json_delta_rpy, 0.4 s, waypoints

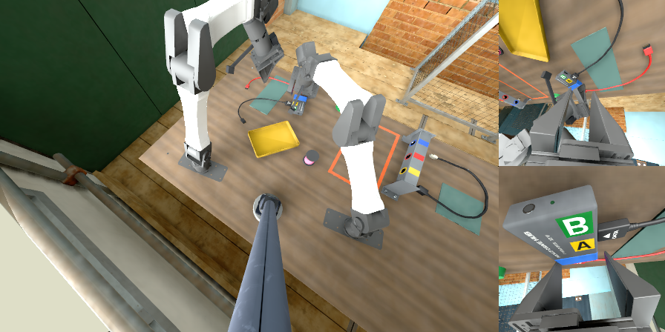R 550 44 24, 59 4 -80, -7 100 -1, 75. L 439 200 157, 21 -39 -90, 77 63 -9, 36. Camera -107 23 621, 36 15 -92, 39 -92 0

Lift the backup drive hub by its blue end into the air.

{"right": {"position": {"x": 2.0, "y": 1.3, "z": 0.2}, "rotation": {"roll": 0.3, "pitch": -0.4, "yaw": 0.0}}, "left": {"rotation": {"roll": 0.0, "pitch": 0.1, "yaw": 0.1}}}
